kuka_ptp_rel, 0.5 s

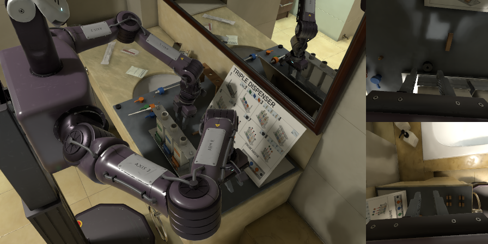R joints 127 67 -134 122 -75 -11 50, 441 -352 228, 23 -20 -95, -97 -3 -23, 26. L joints 87 12 -118 67 -68 18 -33, 495 87 70, -21 0 -98, 0 -100 0, 42. Torso joints 787. Base. Camera 31 -716 1080, 35 58 -73, 87 -50 1

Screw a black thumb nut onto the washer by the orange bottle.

L: PTP_REL {A1 -3.29, A2 -0.81, A3 -0.91, A4 -1.71, A5 2.37, A6 -1.70, A7 -0.13}
